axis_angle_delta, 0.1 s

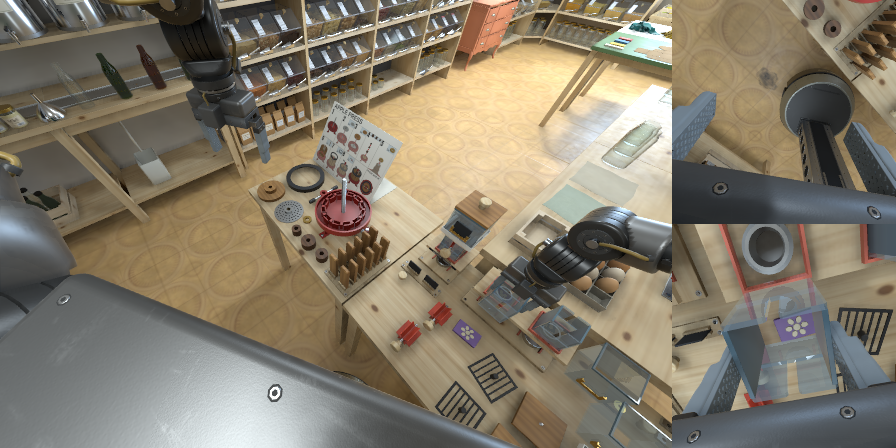R 501 -331 192, 0 0 -100, -54 -84 0, 70. L 471 361 509, 0 0 -100, 0 -100 0, 110. Base. Camera 120 24 832, 57 20 -80, 33 -94 0

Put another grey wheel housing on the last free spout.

right position: 3.9 -2.5 0.3; rotation: -0.14 -0.04 0.99 0.7; gripper: 6.5
base: 0.0 0.0 0.0
